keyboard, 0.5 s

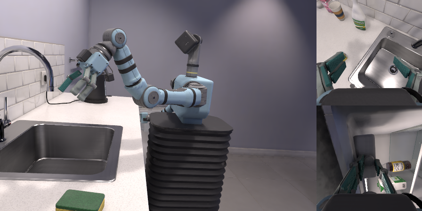R -186 505 1805, -100 8 -5, 8 99 -8, 28. L -256 131 669, -48 76 -45, -65 4 76, 120. Camera 1278, 2 21 98, 100 -9 0

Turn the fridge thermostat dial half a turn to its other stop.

R> d10 k10 e1 z15
